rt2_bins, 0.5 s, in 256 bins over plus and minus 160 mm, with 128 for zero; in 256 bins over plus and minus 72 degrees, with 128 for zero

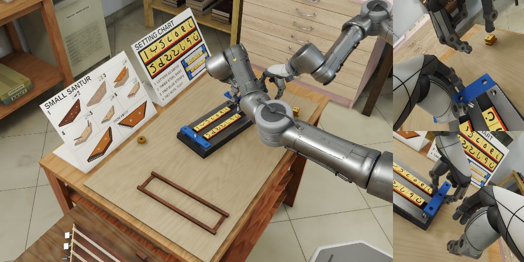R 625 -143 963, 0 0 -100, 98 -21 0, 40, tips 14 23 134, 26 79 136, 7 79 135, -11 43 71. L 733 -99 916, -1 -1 -100, 20 98 -1, 20, tips 16 -34 133, 26 -71 135, 6 -71 135, -11 -47 60. Base. Camera 223 919 1843, 41 -59 -70, -82 -57 0

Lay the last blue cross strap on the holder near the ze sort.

0 128 129 128 128 128 128 155 128 128 128 128 128 128 128 128 128 128 128 128 128 127 122 129 128 127 242 128 128 128 128 128 128 128 128 128 128 128 128 128 128 128
